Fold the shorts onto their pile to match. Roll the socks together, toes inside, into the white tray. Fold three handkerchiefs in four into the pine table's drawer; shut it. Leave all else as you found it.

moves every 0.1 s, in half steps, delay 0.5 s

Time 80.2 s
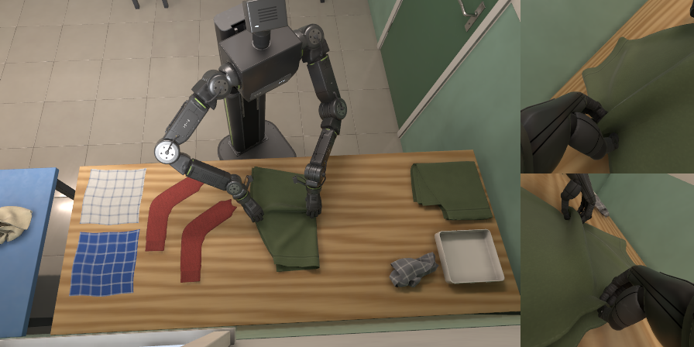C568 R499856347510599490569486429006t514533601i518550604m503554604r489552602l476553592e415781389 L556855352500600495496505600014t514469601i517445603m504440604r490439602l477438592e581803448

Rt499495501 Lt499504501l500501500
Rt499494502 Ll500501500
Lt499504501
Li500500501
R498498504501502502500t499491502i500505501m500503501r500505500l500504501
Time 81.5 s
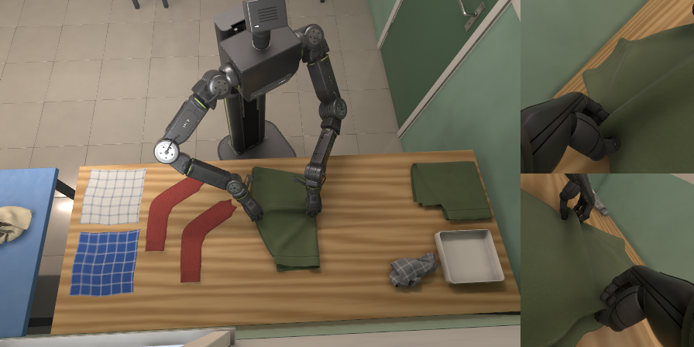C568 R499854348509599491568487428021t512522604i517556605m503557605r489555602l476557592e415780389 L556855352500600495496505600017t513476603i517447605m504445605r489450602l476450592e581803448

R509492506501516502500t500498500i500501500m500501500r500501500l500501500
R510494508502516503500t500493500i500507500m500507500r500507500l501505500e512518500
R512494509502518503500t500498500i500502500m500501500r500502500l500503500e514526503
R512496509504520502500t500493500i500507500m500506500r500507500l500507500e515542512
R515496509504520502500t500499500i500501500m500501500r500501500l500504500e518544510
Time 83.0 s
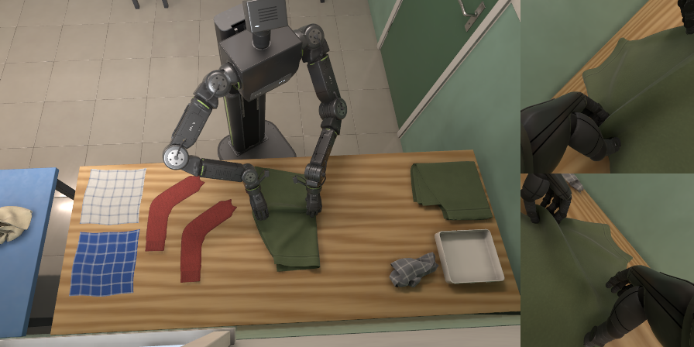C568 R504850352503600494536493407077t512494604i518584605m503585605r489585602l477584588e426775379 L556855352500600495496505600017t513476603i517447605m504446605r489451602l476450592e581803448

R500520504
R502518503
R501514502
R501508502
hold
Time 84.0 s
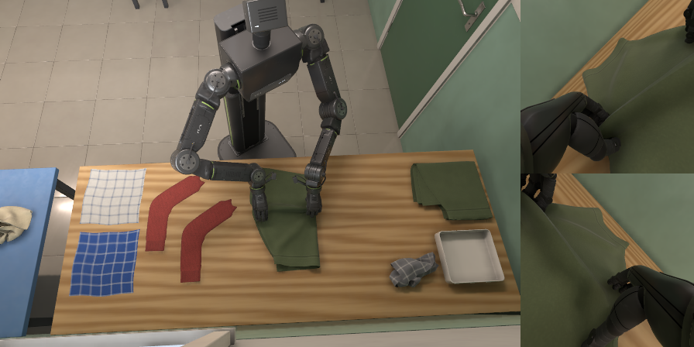C568 R506855353501600496518496402080t512489603i518589604m503589606r489590602l477587586e434777376 L556855352500600495496505600017t513476603i517447605m504446605r489451602l476450592e581803448

Rt501528504i500488503m500493501
R501504502t501541502i499481504m500487501r500497500l500497502
R500506500t502534501i500485503m500490501r500496500l500496502 L501504502t499503501i500499500m499500501r500499500l500499500
Rt502522500i500493501m500495500 Lt499506501i500495500m499495501r500493500l500492501
Rt503520496i500493499m500497499r500497500l500498501 Lt499505501i500494500r500491500l499490500
Rt503527490i500480495m500481497r500494500l500496502 Lt499510501i500489500m500489500r500485500l500487500
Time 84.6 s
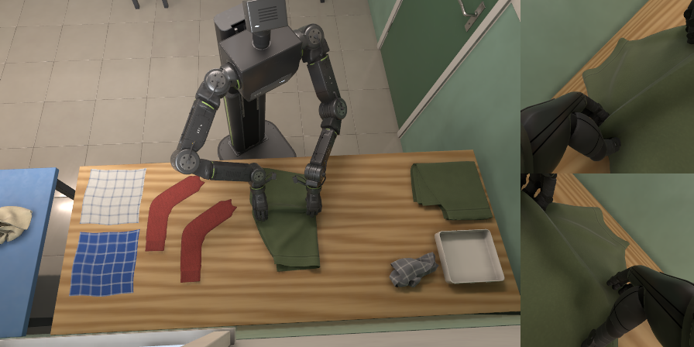C568 R506855353501600496518496402080t512491604i518585605m503588605r489585602l477586587e434777376 L556855352500600495496505600017t513476603i518447605m504446605r489451602l476450592e581803448

Rt503522492i500483496m500483498 Lt499505501i500495500m500495500r500493500l501493499
Rt501500499i500496498m500494500r500498500l500498501 Lt499510501i500493500m500493500r500493500l501492499
Rt499483503i500502499m500499500r500490500l500493502 Li500497500m500497500r500498500l501497500
R499504506498500501500t499473504i500511500m500507501r500495500l500496501 Li500497500l500498500
Rt499480503i500505500m500501501r500490500l500490501e507496496 Li501500500m501500500r500501500l500501500
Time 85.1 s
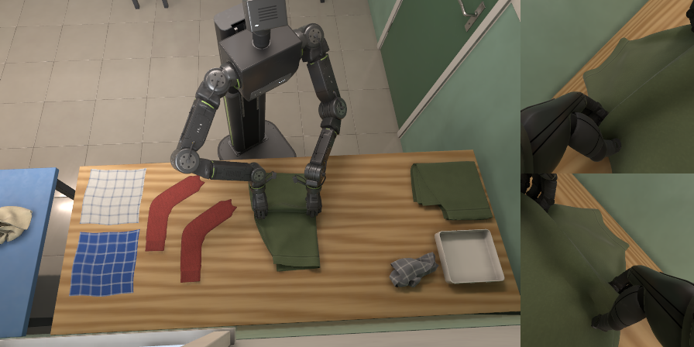C568 R506855353501600496518496402039t512521606i517569608m503576606r489580602l477581589e434777376 L556855352500600495496505600023t513478604i517442605m503442605r489444602l476442592e581803448

R499506503t500477501i500510500m500506501r500501500l500499500 Li500502500r500501500
Rt500482501i500504500m500502500r500499500l500499500 Lt500501500i500501500m500499500r500503500l500503500
Rt500477500i500509500m500508500r500506500l500504500e507496496 Lt501491499i499504500m500502500r500504500l500504500
R499508506500500500500i500505500m500504500r500502500 Lt502479495i500510498m500505499
Rt500483499i500502500 Lt504467488i500517496m500509498
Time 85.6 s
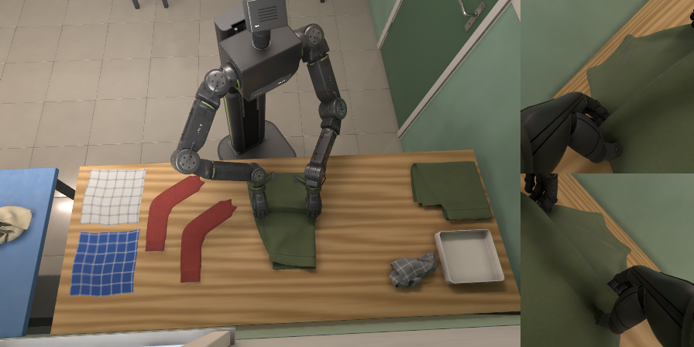C568 R506855353501600495518495402030t513522603i518565605m503566605r489570602l477573592e434777376 L556855352500600495496505600036t512483604i518435605m503435605r489436602l477434592e581803447

Rt501500500m500499500r500495500l500496500 Lt504466484i500519494m500511497r500503500l500503500
R499508503t502522499i500490500m500495499e508500498 Lt502480491i499513496r500504500l500504500
Rt503539493i499482498m500490498e510498496 Lt501492497i499509498m500505499r500505500l500505500
Rt505548486i499477496m500488497 Lt500498500i499506499m500503500l500504500
Rt505541483i499479494m500486497r500496500l500496499 Lt500499500i500506499
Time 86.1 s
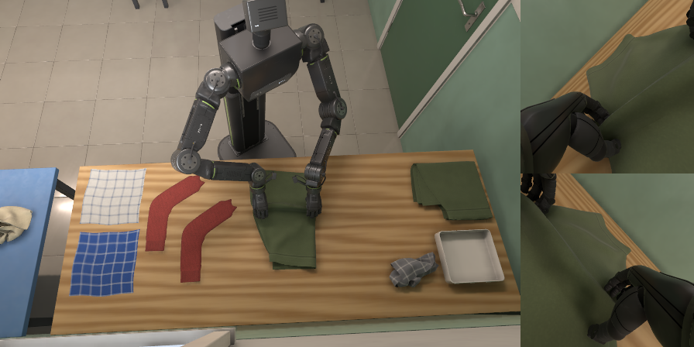C568 R506855353501600495518495402056t512504604i518574605m503573605r489572602l477573592e435775375 L556855352500600495496505600020t513473603i518442605m504439605r489440602l477439592e581803448

R498504501497500499500t502519491i500485496m500487498r500490500l500490500e505496497 Lt500504502i500503500m500501501r500501500l500499500
Rt500504500i500490498m500491500r500489500l500488500 Lt499510503i500499501m500499501r500498500l500497500
Rt500497503i500493500m500494501r500490500l500490500 Lt499512503i500498501l500496500
Rt499493504i500496500m500496501r500493500l500494500 Lt499512503i500498501r500497499
R499502503t499493503i500497500r500494500l500496500 Lt499511502i500498501m499499501
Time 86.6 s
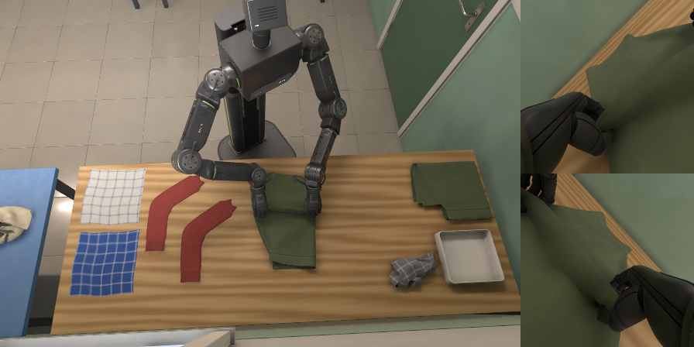C568 R506856353501600495518495402008t515538598i517557604m503562603r489567602l477569592e435775375 L556855352500600495496505600008t514464601i517445604m504444604r489445603l477444592e581803448

Rt499495502i500498500m500498500 Li501499500m499500501r500501500l500501500
Rt499492502i500502500m500501500r500502500l500503500 Lt499508501r500501500
Rt499486503i500506501m500505501r500507500l500508500 Lt499507501
Rt499484503i500508501m500506501r500509499l500509500
Rt499484502i501508501m500506500l500507500 Lt499506501
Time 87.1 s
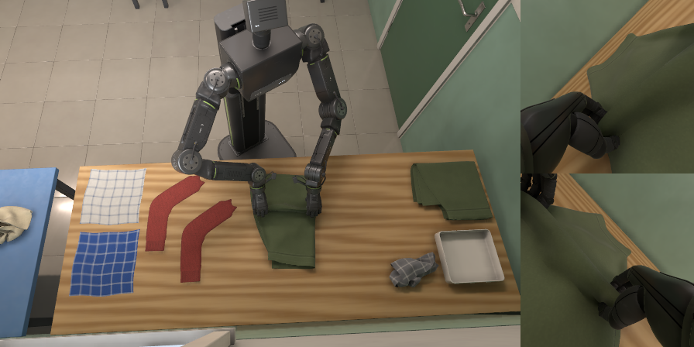C568 R506855353502600494518494402009t514534601i517554604m503556605r489554603l476555592e436774374 L556855352500600495496505600019t513475604i517444605m504443605r489442602l477441592e581803448

Rt499485502i501507501m500505500 Lt500499500i499501500m500501500r500504500l500504500
Rt499485501 Lt501493498i499504499m501503499r500505500l500505500
Rt500486501 Lt501487497i499506499m501504499
Rt500497501i500499500r500496500l500497500 Lt502481494i500509497m500505498
Rt501510500i500494499m500498500r500495500l500495500 Lt502480493i500510497m500506498r500502500l501502500
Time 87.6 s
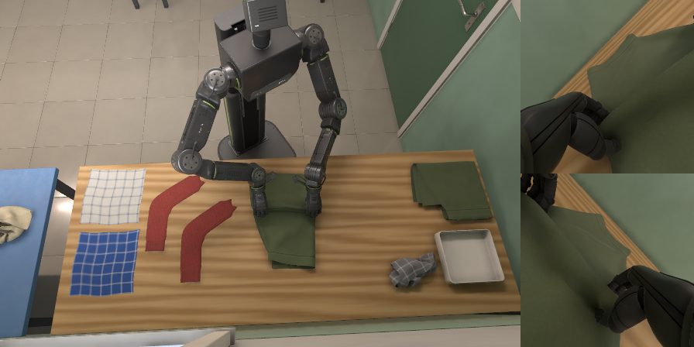C568 R506855353502600494518494402021t513526603i517559605m503560605r489560602l476562592e436774374 L556855352500600495496505600022t513478604i518443605m503444605r489444602l476442592e581803448

Rt502523495i499487497m500494499 Lt501486495r500502500
R499506503498500501500t504534487i499481495m500490498 Lt501491497i500506499m500504499l500502500
Rt504532484i499482494m500489497r500498500l501498500 Li499507498m500504499r500502500l500502500
Rt502517491i500488496r500496500l501496500 Lt501492497r500502500l500502500
Rt501507497i500491498m500496499 Lt500494498i500505499m500503500r500503500
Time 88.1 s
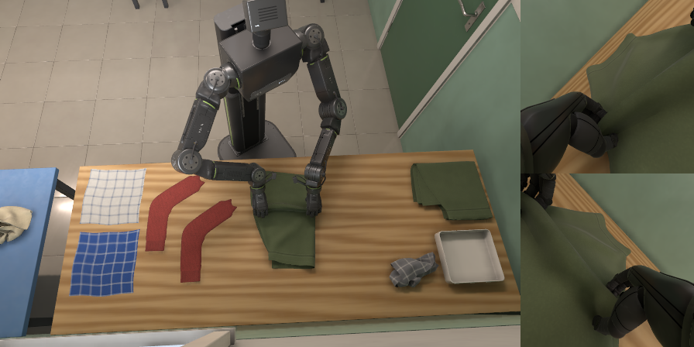C568 R506855353501600494518494402032t512518603i518563606m503564605r489561602l476563592e436774374 L556855352500600495496505600009t513468602i518448604m503446604r489448602l476447592e581803448

Rt500501500i500494499m500498500r500496500l500496500 Lt500497499i500503500r500502500l500501500
Rt500500501i500495499 Lt500496499
Rt500498502i500496500m500499501l500499500 Lt501491497i500506498m500504499r500502500l500501500
Rt499489504i500503501m500500501r501500500l500502500 Lt501489497i500507498m500505499
Rt499493503i500502501m500502501r501498500l500500499 Lt502483493i500510496m500506498l500501500
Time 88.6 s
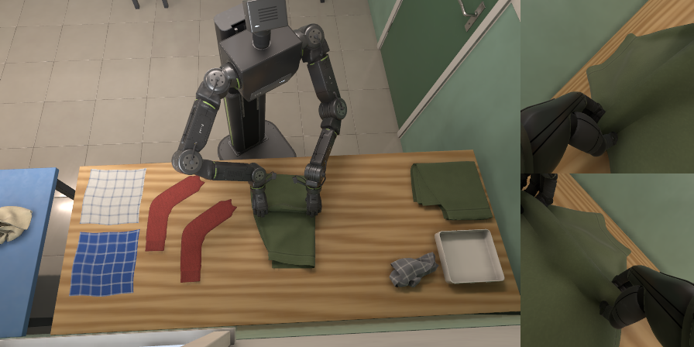C568 R506855353501600494518494402004t514538599i518554604m503556604r489556602l477557592e436774374 L556855352500600495496505600007t513468602i517448604m503448604r489450602l477450592e581803448

Rt500502500i500497499m500499500r500497500l500499500 Lt502483493m500506498
Rt501510496i500493498m500497499 Lt501485494i499510497r500502499l500501500
Rt501512496i500492498m500496499 Lt502483493i499510497m501506498
Rt502519490i499488496m500494498l500499500 Lt502478489i499514495m501508497
R499502503t503524487i499485495m500493498 Lt503474487i499516494m501509497r501503500l500501500
Rt504529481i499481492m500491496 Lt504471484i499518493m500510496
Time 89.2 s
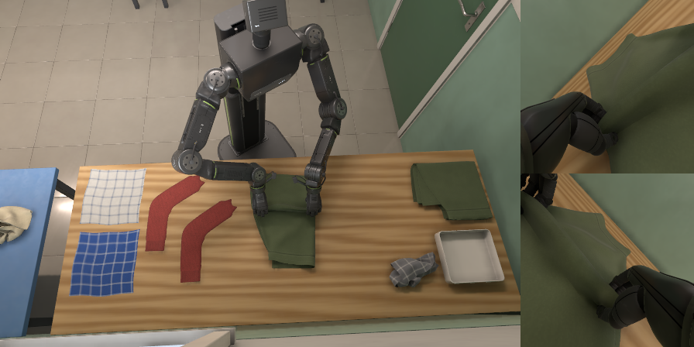C568 R506855353501600494518493402011t513532603i518555605m503556605r490554602l477555592e436774374 L556855352500600495496505600006t514468603i518449605m503449605r489451603l477451592e581803448

Rt505529481i500480492l500499500 Lt504469481i499520491m500511495l500501500
Rt505529480i500479491m501491496r500497500l500498500 Lt505467479i499521490m500513494r500503499l500501500
Rm501491497 Lt505466478i499522490l500501500
Rt504529480 Ll500501500
Rm500490497r501492497 Li500523489m501513494r500504499l500501500
Lt506466477l500501500
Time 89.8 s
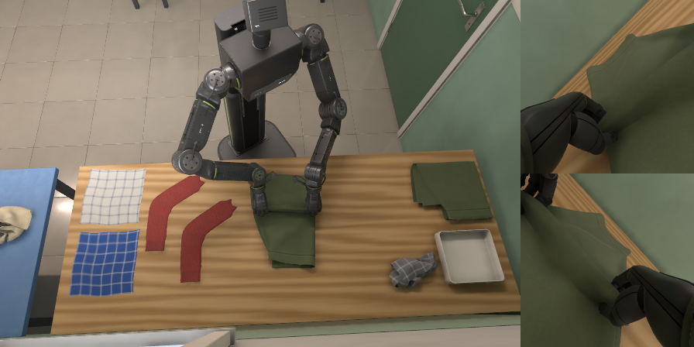C568 R506855353501600494518493402003t513538601i517554604m503553604r489553603l477553592e436774374 L556855352500600495496505600004t513467603i518450605m504450605r490452603l477453592e581803448

Rl500499500
Rt503530479i495479491m500490496 Lr501507497
Lr502508497
hold
Rt503532479i492482492 Lm501513494
hold
R499498503i493480492 L502500503
R499490503i497478491m500489496l500499500 L502490503l500501500
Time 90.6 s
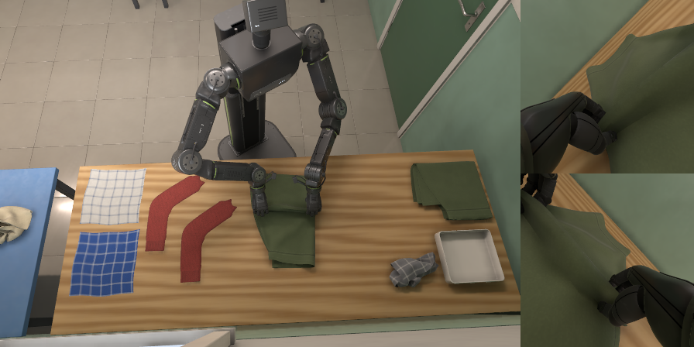C568 R506855353501600493518493402002t516537602i524552604m504553604r490551602l477551592e436774374 L556855352500600495497505600004t513466603i517449605m503450605r489454603l476454592e581803448

R498480501 L502480503
R498470501i500476490 L502468503
R498460501 L502460503497498499500t505465477i499524489
R500454500 L502456503
R500450500t504530479 L502452503e516484495
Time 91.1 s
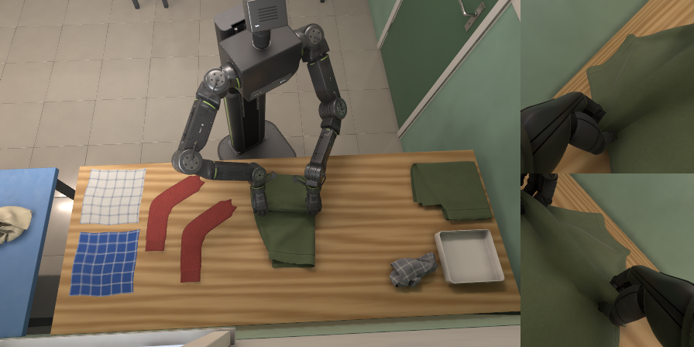C568 R506855353501600494518493402002t514538602i519554605m503552604r489550602l477550592e436774374 L556855352500600495497505600003t513466603i517449605m503451605r490455603l476454592e581803448

R500450500 L502450503t505465477e516480492
R500450500l500499500 L501450502m501513494
R500452500 L501452502
R500454500 L501454502498500501500m502513494
R500458500498500501500 L502456503t505464477i498524488
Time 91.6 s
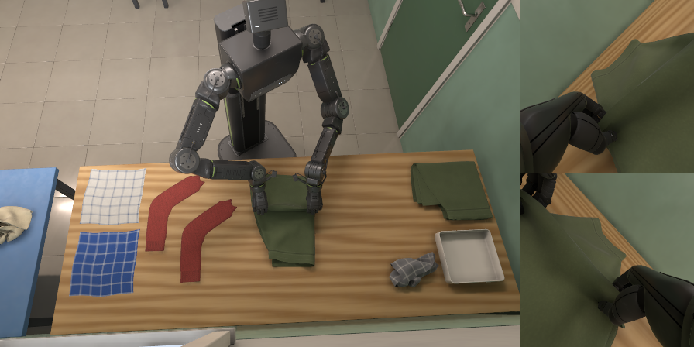C568 R506849353501600494518494402001t515539601i515554605m503551604r490548601l477549592e434771374 L556849352500600494496506600003t514466603i518450605m503451605r490455602l476455592e583802448

R500462500 L500462504l500501500
R500468500 L502468503
R501476502 L501478502i499525488
L501486502t505464476
R499494503
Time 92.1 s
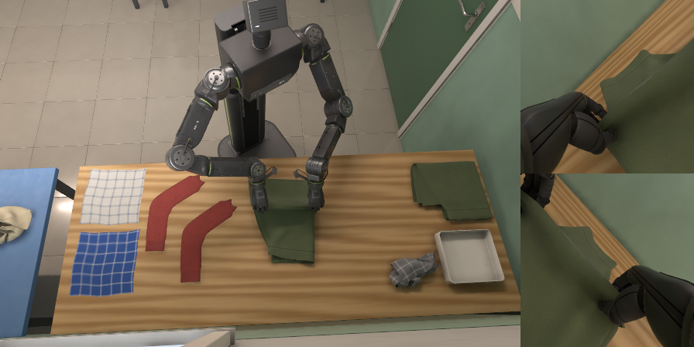C568 R506839352501600494518494402001t515539601i515554605m503551604r490548601l477549592e431767375 L556839352500600494496506600003t514466603i519450606m501452605r490456602l476455592e586799447

hold
hold
hold
R503482501499498498500 L504482502
R506464499 L508464502497500499500
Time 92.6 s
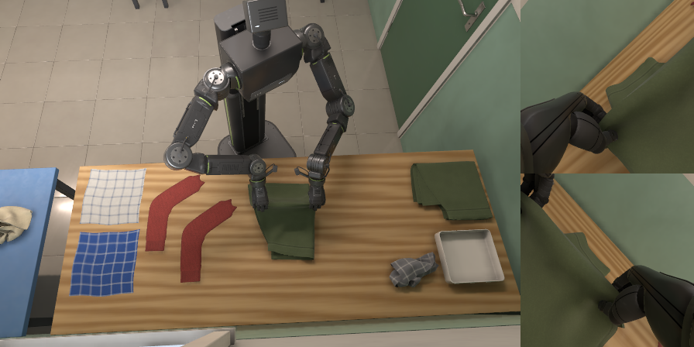C568 R506833352501600493518493402001t515539601i515554605m503551604r490548601l477548592e430764375 L556833352500600493496507600003t514466603i517449606m504452606r490456602l476456592e587797446

R510444496497496499500e496472498 L512444500
R511432495497494499500 L513434499
R513424494497494499500 L515424498497500499500e519460486
R515420493497492499500r500497499 L515420498e530442484
R516416492497492499500 L517416497497500499500e539424483
R518416491497492499500 L517416497e540418485
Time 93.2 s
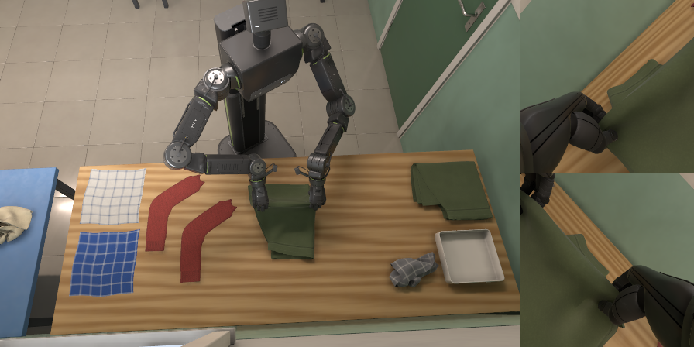C568 R506831351501600493519493402001t515539601i515554605m503551604r490548601l477548592e429763375 L556831351500600493496507600003t514466603i517449606m504452606r490456602l476456592e588796446

R519416493497492499500r501497499e506452499 L520416497497500502500e534422486
R520418495497492499500e511438498 L521418496e528430492
R523420495497492499500e515430498 L524418497496500500500e524432493
R526420496497490499500r500497499e516438499 L527418498e520434495
R528416497497490499500e519444500 L531416497e517442497
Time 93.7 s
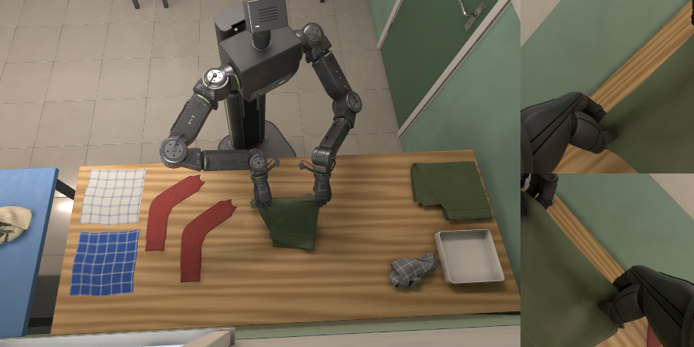C568 R509814349502600491524491403001t516539601i515554605m503551604r489547601l477548592e428755375 L559814350501600491496509600003t514466603i517449606m504452606r490456602l476456592e595784443

R533416496497490499500e522444501 L534416498497500499500e513450499
R533420496496492500500t503530479r500497499e523450500 L536420497496500500500
R533426496494492499500e522456501 L534426498
R528436499496492498500 L529438498
R522450501i502475489m501490495r501496499 L523450500497500499500
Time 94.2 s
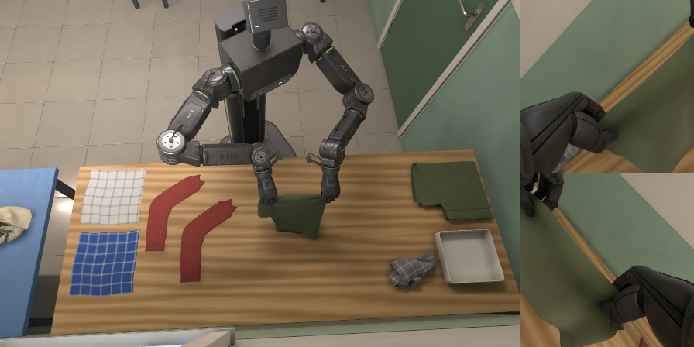C568 R514799348503599490530489405001t516539601i515554605m503551604r490547601l477548592e430745375 L564799349500599489496511599003t514466603i517449606m504452606r490456602l476456592e600772442

R513468502e513478502 L513468502
R506482501500498500500
hold
R502496503r500496498
hold
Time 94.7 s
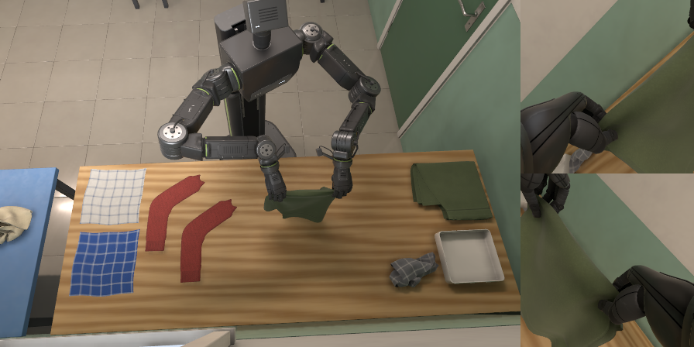C568 R520783346505599487536486408000t516540601i514555605m503551604r490546601l477548592e434735375 L570783348500599487496513599003t514466603i517449606m504452606r490456602l476456592e602763442

hold
hold
hold
hold
hold
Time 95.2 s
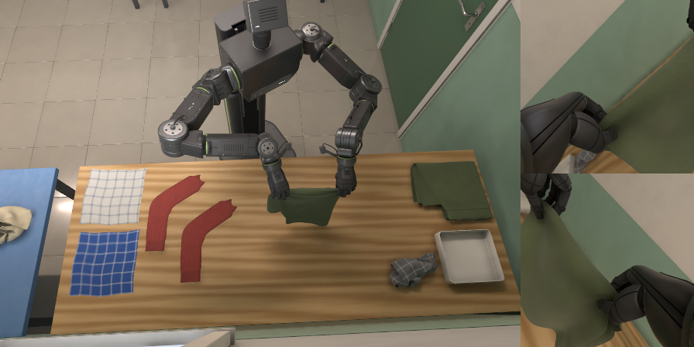C568 R522779346505599488538487408000t518540601i517555606m503551604r490546602l477548592e435732376 L572779347501599486496514599003t514466603i517449606m504452606r490456602l476456592e602761442

hold
hold
hold
hold
hold
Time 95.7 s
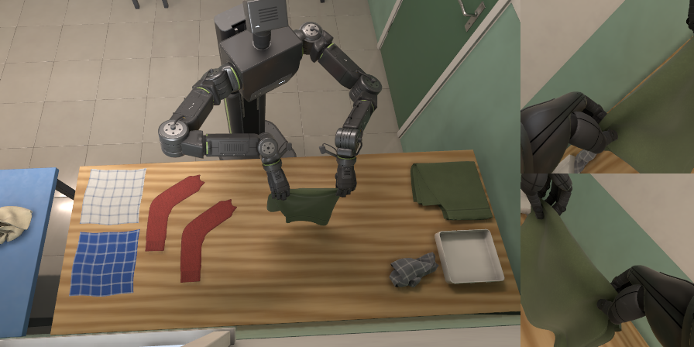C568 R522779346505599488538487408000t518540601i517555606m503551604r490545601l477548592e435732376 L572779347501599486496514599003t514466603i517449606m504452606r490456602l476456592e602761442

hold
hold
hold
hold
hold
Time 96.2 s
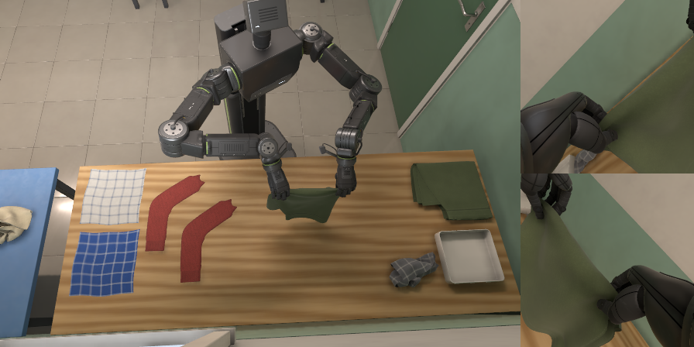C568 R522779346505599488538487408000t518540601i517555606m503551604r490545601l477548592e435732376 L572779347501599486496514599003t514466603i517449606m504452606r490456602l476456592e602761442

hold
hold
hold
hold
hold
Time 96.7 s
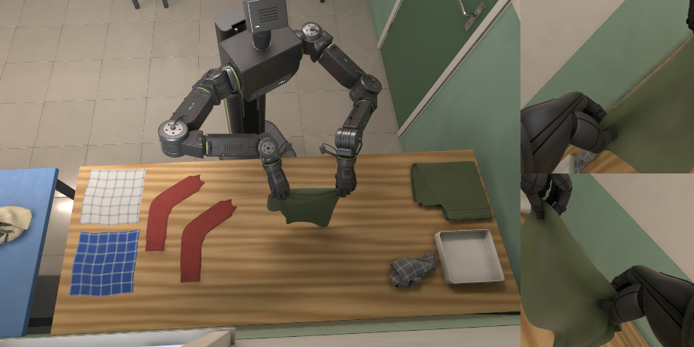C568 R522779346505599488538487408000t518540601i517555606m503551604r490545601l477548592e435732376 L572779347501599486496514599003t514466603i517449606m504452606r490456602l476456592e602761442

hold
hold
hold
hold
hold
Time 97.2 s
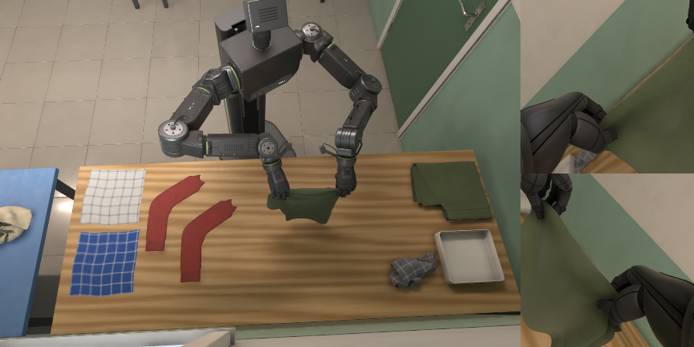C568 R522779346505599488538487408000t518540601i517555606m503551604r490545601l477548592e435732376 L572779347501599486496514599003t514466603i517449606m504452606r490456602l476456592e602761442

hold
hold
hold
B502503500
B506509500
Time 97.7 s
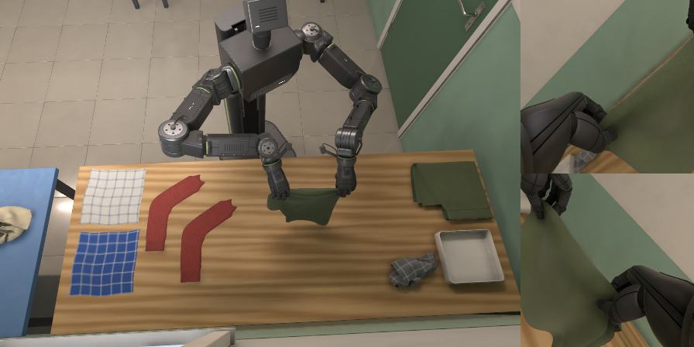C568 R522779346505599488538487408000t518540601i517555606m503551604r490545601l477548592e435732376 L572779347501599486496514599003t514466603i517449606m504452606r490456602l476456592e602761442

B511517500
B515525500
R507498503498500501500 B520533499
B524539499
B528545499
